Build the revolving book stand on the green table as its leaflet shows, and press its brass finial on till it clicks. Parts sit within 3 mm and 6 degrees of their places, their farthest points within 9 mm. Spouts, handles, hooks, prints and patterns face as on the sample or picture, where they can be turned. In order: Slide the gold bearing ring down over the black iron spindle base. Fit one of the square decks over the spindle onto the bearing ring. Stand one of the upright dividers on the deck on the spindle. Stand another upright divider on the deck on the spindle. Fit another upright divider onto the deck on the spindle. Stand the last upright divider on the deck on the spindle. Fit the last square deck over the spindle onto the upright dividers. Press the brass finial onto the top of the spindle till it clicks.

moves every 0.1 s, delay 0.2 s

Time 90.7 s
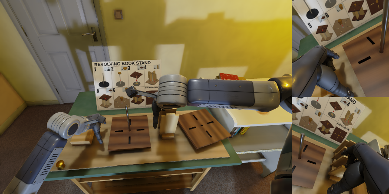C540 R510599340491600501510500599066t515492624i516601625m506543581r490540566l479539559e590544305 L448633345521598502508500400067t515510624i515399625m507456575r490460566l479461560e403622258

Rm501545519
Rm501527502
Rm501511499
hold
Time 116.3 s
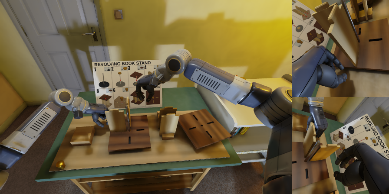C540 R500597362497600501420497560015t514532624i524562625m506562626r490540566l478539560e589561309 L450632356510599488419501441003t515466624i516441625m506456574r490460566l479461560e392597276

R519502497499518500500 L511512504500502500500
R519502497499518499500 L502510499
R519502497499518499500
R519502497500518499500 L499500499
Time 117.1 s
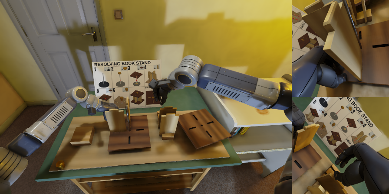C540 R517599360499600501463499593015t514532624i524562625m506562626r490540566l478539560e599553301 L458637360509599486416500446003t515466624i516441625m506456574r490460566l479461560e399596286

R519502497499517499500e502494497
R514505498500513499500
R508510498500508499500
R503509498
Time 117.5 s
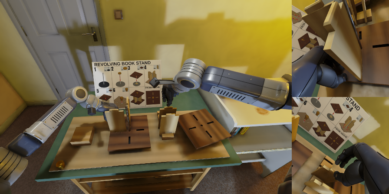C540 R525600360500600500488500599015t514532624i524562625m506562626r490540566l478539560e600549299 L458637360509599486416500446003t515466624i516441625m506456574r490460566l479461560e399596286

R501504499
hold
hold
hold
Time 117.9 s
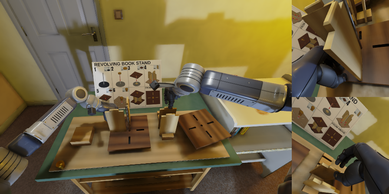C540 R527603360501600500492500600015t514532624i524562625m506562626r490540566l478539560e601550299 L458637360509599486416500446003t515466624i516441625m506456574r490460566l479461560e399596286

R500503499
R500508499
R500512499
R500513499t501504500i500496500m500495499
R500512498m500494499
R500509498t500504500i500495500m500495500
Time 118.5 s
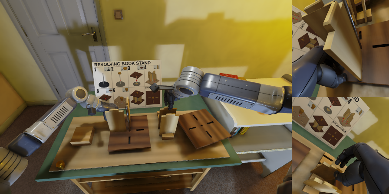C540 R527607360500600500492500600015t514532624i524562625m506562626r490540566l478539560e601552299 L458637360509599486416500446003t515466624i516441625m506456574r490460566l479461560e399596286

R500505499t500504500i500495500m500496500
Rt500502500i500495500m500501500
Rt501500500i500498500m500499500
R500498499t501509497i499497498m500496498r500501499l501500499
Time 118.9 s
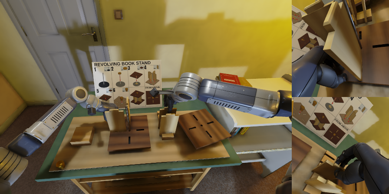C540 R527611359500600500492500600006t515536624i524557625m506557625r490540566l478539560e601554300 L458637360509599486416500446003t515466624i516441625m506456574r490460566l479461560e399596286

R500492499t502518493i498493496m499491496r500500497l501500497e499495500
R500485499t502523491i497490496m499489495e497490500
R498474498i498490496m499490495r500500497e498487499
R492468497r500500497l501501497e493484502
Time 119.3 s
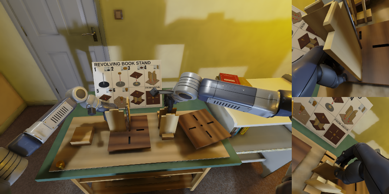C540 R527610359500600500492500600004t515537624i524556625m506556625r490540565l479539558e601553299 L458637360509599486416500446003t515466624i516441625m506456574r490460566l479461560e399596286

R476475493501500500500e482486511
R460487489r500500497e472490519
R452494487502500500500r500500497l500500498e466493522
R451496487502500500500e462495522
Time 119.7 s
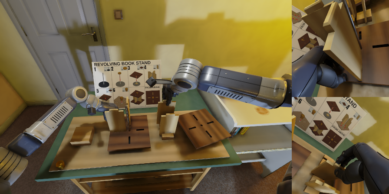C540 R522599359500600501492499600003t515538624i524555625m506555625r490540561l479540555e597547301 L458637360509599486416500446003t515466624i516441625m506456574r490460566l479461560e399596286

R453497487502500501500r500501497l500500498e461495519
R458499488
R472504491501500500500
R486508495r499501499l500501499
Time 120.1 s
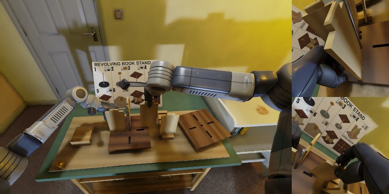C540 R501597353500600503492497600003t515538624i524555625m506555625r490540558l479540553e581544310 L459637360509599486416500446003t515466624i516441625m506456574r490460566l479461560e399596286

R496506498
R500502499
Rr500502499l500501499
hold
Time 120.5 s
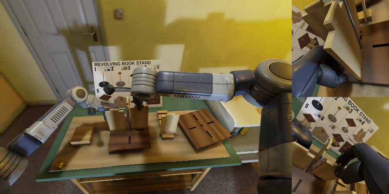C540 R493599351500600504492496600003t515538624i524555625m506555625r490541557l479541551e574545313 L459637360509599486416500446003t515466624i516441625m506456574r490460566l479461560e399596286

R501500499
R501501499
R501501499500499500500
R501501499499499499500
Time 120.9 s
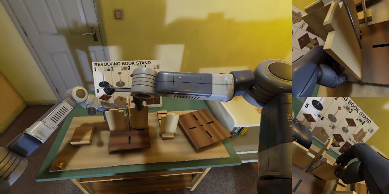C540 R493600351500600504492496600003t515538624i524555625m506555625r490543556l478542551e574545313 L459637360509599486416500446003t515466624i516441625m506456574r490460566l479461560e399596286

R502502499
R501501499
hold
hold
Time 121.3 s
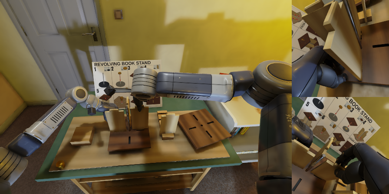C540 R493601351501600503491497600003t515538624i524555625m506555625r490543556l478542551e574545313 L459637360509599486416500446003t515466624i516441625m506456574r490460566l479461560e399596286

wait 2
R501501498
R501503498
R501505499
R500504499
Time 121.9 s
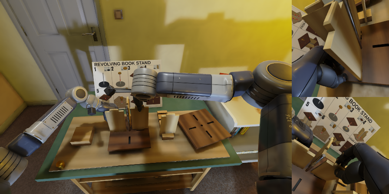C540 R493601351501600503491497600003t515538624i524555625m506555625r490543556l478542551e574546313 L459637360509599486416500446003t515466624i516441625m506456574r490460566l479461560e399596286

R500502499
hold
R501502499
R501502499499499500500
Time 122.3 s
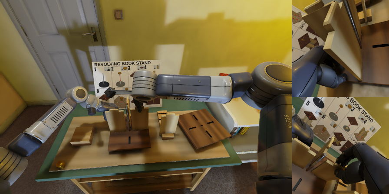C540 R493602351501600503491497600003t515538624i524555625m506555625r490543556l478542551e574547314 L459637361509599486416500446003t515466624i516441625m506456574r490460566l479461560e399596286

hold
hold
R501503498t502524489i497488495m500489494 L501501499
R501504498t503527487i497486494m499487493 L501502499
R501505499t503528487 L500502499
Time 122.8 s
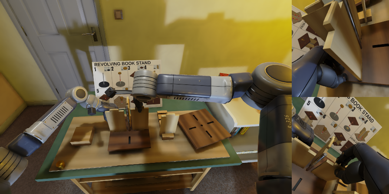C540 R493602352501600503490497599003t515538624i524555625m506555625r490543556l478542551e574547314 L459637361509599486416500446003t515466624i516441625m506456574r490460566l479461560e399596286

R501507499 L500502499
R501508499i496486494
R501509499 L500503500
R501510499e497502501
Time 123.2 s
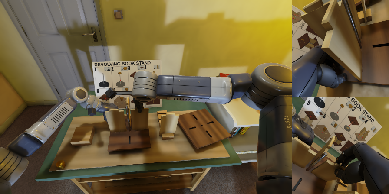C540 R493603352500600503490497599002t515538624i525555625m504555625r490543556l478542551e574547314 L459638361509599486416500446002t515466624i516441625m506456574r490460566l479461560e400597286

R501510499 L501504499
R502510499
R502511499 L500505499
Lt500502501
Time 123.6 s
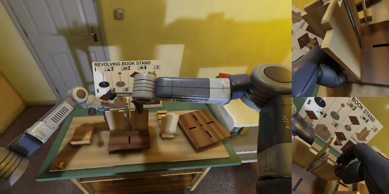C540 R493605352500600503490497599002t514538624i523555625m504555624r490543556l478542551e574548315 L459638361509599486416500446002t515465624i516441625m506456574r490460566l479461560e400597287

hold
hold
R502507498t504523490i498489495m501489495 L500503500
R502503498t503519492i498491496m501491496 L500502500
R501500499t503516494i498492497m501492497 L500501499t499503501
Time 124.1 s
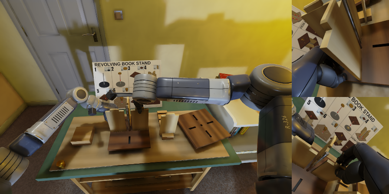C540 R493605353500600504490496599002t514538623i523555625m504555624r490543556l478542551e574548315 L458638362509599486416500446002t515465624i516441625m506456574r490460566l479461560e400597287

R501499498t502515495i499493498m501493497 L500500498
R501499498t502513495
R502499498t501512496i499494498m500494497 L500500498
Rt501512496
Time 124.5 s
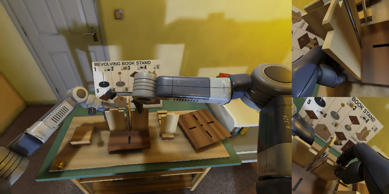C540 R493604351501600502490498599003t515538624i523556625m506555625r490543556l478542551e574547314 L459637361509599486416500446002t515466625i516441625m506456574r490460566l479461560e400596286

Rt501511496 L500500499
Ri499495498
hold
Lt499502500
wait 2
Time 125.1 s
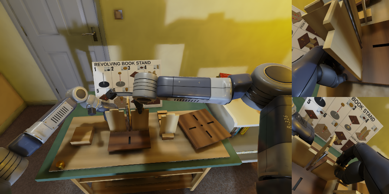C540 R493604351501600502490498600004t515537624i523556625m506555625r490543556l478542551e574547314 L459637360509599486416500446003t515467625i516441625m506456574r490460566l479461560e400596286

R501500499t500505499i500498500m500497499 Lt499501500
Rt500501500i500500501m500499500
Rt500498500i500501500m500502500
Rt500498500i500503500m500503500
Rt500496500i500505500m500504500
Rt500497500i500504500m500503500 Lt499500500
Rt500498500m500503500r500499502l500499501
Ri500501500m500503500r500498506l501498505
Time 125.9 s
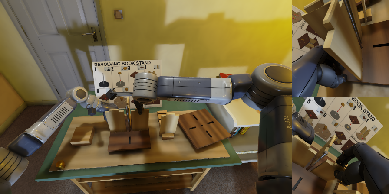C540 R493604351501600502490498600010t515534624i524559626m506558625r490543556l478542551e574547314 L459637360509599486416500446004t515467625i516441625m506456574r490460566l479461560e400596286

Ri500501500m500502500r500499505l500498504
Rr500499503l500500505 Lt501500500
Rr500498504l500499504
Rl501499504
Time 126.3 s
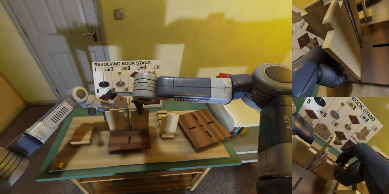C540 R493604351501600502490498600015t515532624i524561626m506562625r490541560l478540554e574547314 L459637360509599486416500446003t514466624i516441625m506456574r490460566l479461560e400596286

R500495499 L501495499
R500489499r500500502 L501487499500499499500
R503482499l500500501e501490497 L502485502500496497500
R507476499500501499500r500501501e504486495 L504489507499491493500
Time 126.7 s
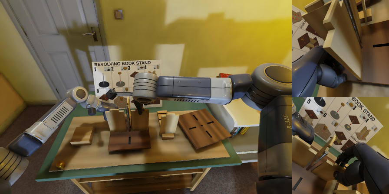C540 R493604351501600502490498600015t515532624i524562626m506562625r490539564l479539559e574547314 L459637360509599485416500446003t515466624i516441625m506456574r490460566l479461560e400596286

R519480499500501497500r500501501e510489493 L507494511499487490500
R535493499500500494500e522493489 L508498512499485489500
R545504497500500491500e527495487 L508500511499485489500
R548509495500501490500 L507502510500486490500
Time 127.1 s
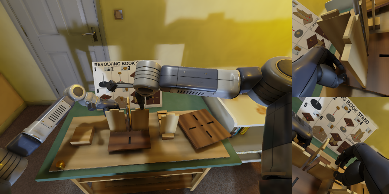C540 R497595351503600502491498600015t515532624i524562626m506562625r490540566l478539560e577542311 L461632364520597486423507436003t515466624i516441625m506456574r490460566l479461560e400597286

R546510494500501489500e524509490 L505507507500489493500
R543510494500501489500e521512491 L502512503
R534511495500501491500e515506492 L501511500500498499500
R519512497500501495500e508503496 L501506499
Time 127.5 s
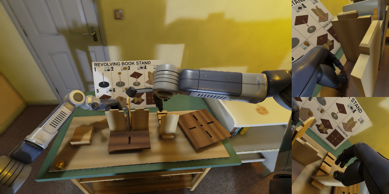C540 R517598350517598502492499600015t515532624i524562626m506562625r490540566l478539560e588542306 L464634368536593491439516422003t515466624i516441625m506456574r490460566l479461560e401603283

R507510499
R501505499500500499500
hold
R500499499
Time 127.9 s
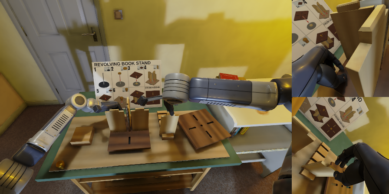C540 R527603349525597502493500600015t515532624i524562626m506562625r490540566l478539560e593545303 L464637369537592491441516421003t515466624i516441625m506456574r490460566l479461560e401604282

hold
R500501499
R500505499
R500509499 L500499499
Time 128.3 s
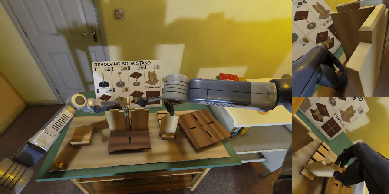C540 R527604349526597502493500600015t515532624i524562626m506562625r490540566l478539560e593545304 L464637369537592491441516421003t515466624i516441625m506456574r490460566l479461560e402604282

R500513498
R500514498t500504500i500494500m500495500
R500511499
R500507499t500504500i500494500m500495500
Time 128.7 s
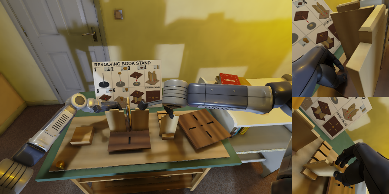C540 R527608348526597502493500600015t515532624i524562626m506562625r490540566l478539560e593547304 L464637369537592491441516421003t515466624i516441625m506456574r490460566l479461560e402604282

Rt500504500i500493499m500495500
R500500499t500499500i500498499m500495500
Rm500495500
R500496499t501509497i499495498m500497498r500500499l501500499
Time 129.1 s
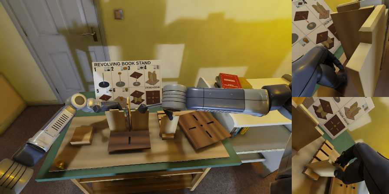C540 R527611348526597502493500600006t515535625i524555626m506556626r490540566l478539560e593549305 L464637369537592491441516421003t515466624i516441625m506456574r490460566l479461560e401604282

R500488499t502520493i498491497m499495496r500500497l501501498e500492498
R499478499500499500500t503526490i497488496m499492495l501500497e501487496
R498468498500497500500m499491495r500500497l501500497e500489496
R493471496500493500500t502522491i497488495r500500497l501500497e502500499
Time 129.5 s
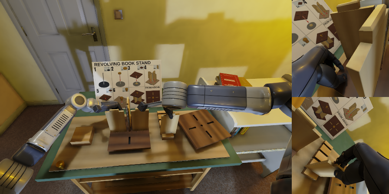C540 R527607348526597502492500600003t515536624i524554625m506554625r490540564l479539558e593547304 L464637369537592491441516421003t515466624i516441625m506456574r490460566l479461560e401604282

R487484494500487500500r500500497e501510502
R483495493500483501500r500500497l500500498e502510501
R481499492501482501500r500500497l500500498
R480499491501482501500
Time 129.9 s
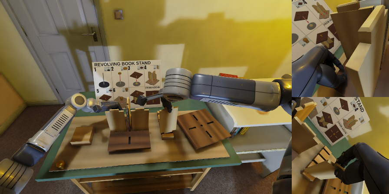C540 R523598347525597506478500598003t515537624i524554626m506555625r490540561l480539555e594546304 L464637369537592491441516421003t515466624i516441625m506456574r490460566l479461560e401604282

R479499490500482501500r500501498l500501498
R480499489500482501500
R480499489501482500500
R479498489501482500500i497488495r499501499l500501499e499502502
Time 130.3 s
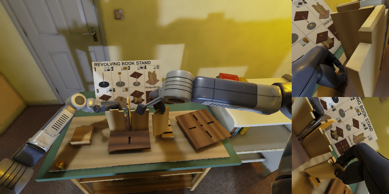C540 R514598344522597512453499588003t515537624i524554626m506555625r491540558l479540553e594549304 L464637369537592491441516421003t515466624i516441625m506456574r490460566l479461560e401604282

R479498489500482501500
R479499489500482501500
R480499490500482501500t503521492r500501499l500501499
R481499490500482501500
